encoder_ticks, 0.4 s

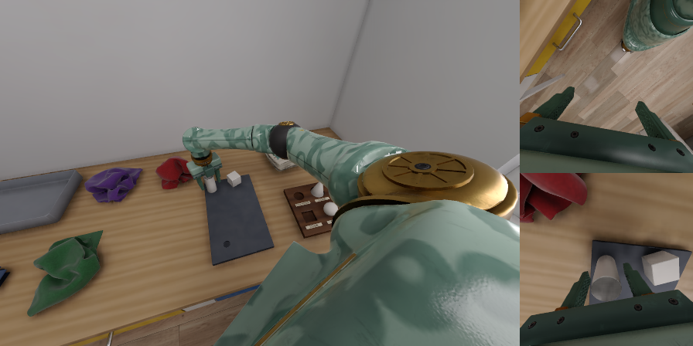R joints 71 33 -77 62 100 -95 70, 577 -284 58, 0 -1 -100, -22 -97 1, 60. L joints 87 94 -89 137 115 -101 -17, 296 380 194, -1 0 -100, -100 3 1, 110. Torso joints 341. Base. Head -49 46. Camera 118 -60 598, 46 -52 -72, -75 -66 0
2861,2429,1176,2756,3188,965,2840,60,3037,3116,1031,3607,3356,903,1855,110,341,0,0,2048,1493,2569

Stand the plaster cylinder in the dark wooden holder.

2862,2428,1176,2755,3189,964,2840,29,3037,3116,1031,3607,3356,904,1855,110,341,0,0,2048,1494,2569
